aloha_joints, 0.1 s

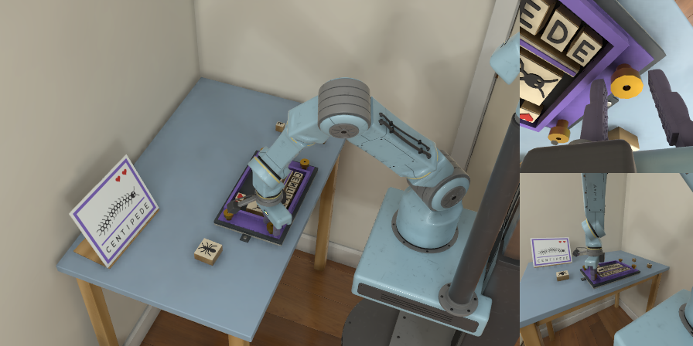R joints -48 38 -34 127 39 32 94, 433 141 48, 1 0 -100, -81 59 -1, 35. Torso joints 461. Base. Camera 34 1140 1331, 27 -64 -72, -92 -39 0
[-0.831, 0.660, -0.597, 2.224, 0.682, 0.560, 1.637, 0.49, 0.461, 0.000, 0.000, 0.000]

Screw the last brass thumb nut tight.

[-0.760, 0.638, -0.488, 2.203, 0.548, 0.525, 1.368, 0.49, 0.461, 0.000, 0.000, 0.000]
